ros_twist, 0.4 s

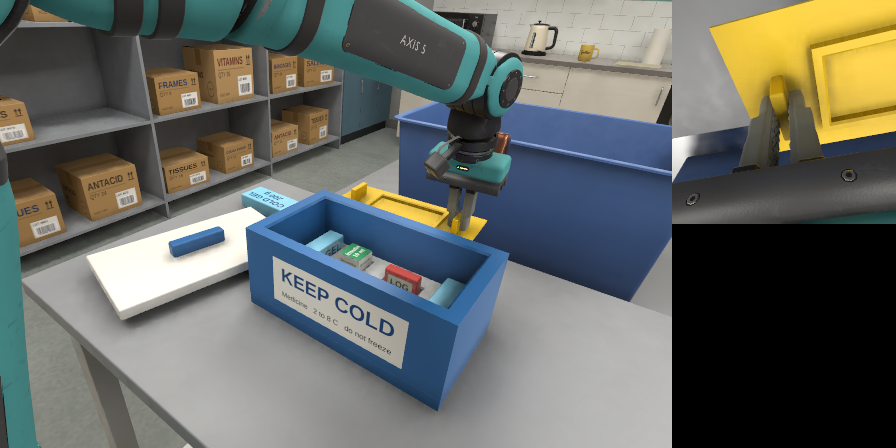R 729 -115 92, 14 1 -99, -9 100 0, 9. Camera 134 -327 399, 69 54 -48, 64 -77 4

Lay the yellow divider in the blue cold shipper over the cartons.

twist: {linear: {x: -0.148, y: -0.048, z: 0.156}, angular: {x: -0.01, y: 0.00, z: -0.04}}
gripper: {position: 0.000}
